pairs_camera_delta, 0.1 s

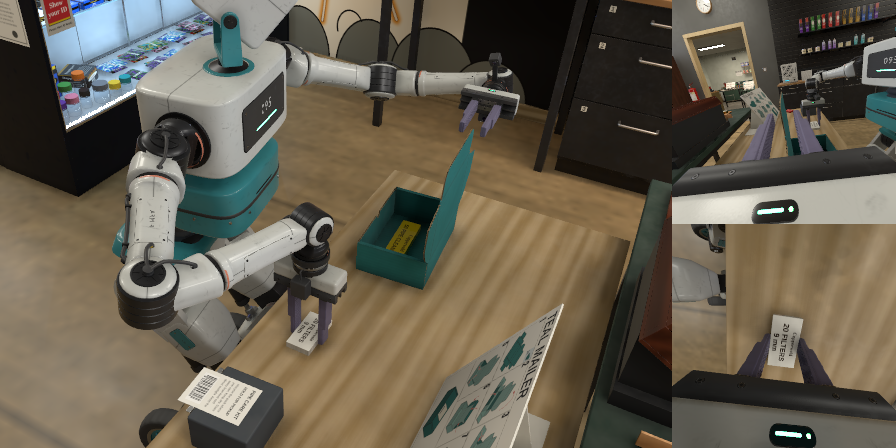R -52 208 1267, -4 80 60, 88 30 -35, 49. L 300 -210 1418, -41 53 -74, -91 -27 31, 36. Base. Camera 939, 4 -80 -60

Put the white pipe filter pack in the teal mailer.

R: position x=+1 y=-12 z=-9 rotation rx=+0.0 ry=+0.1 rz=-0.1 grip=-10 | base forward=+0 left=+0 turn_left=+0.0
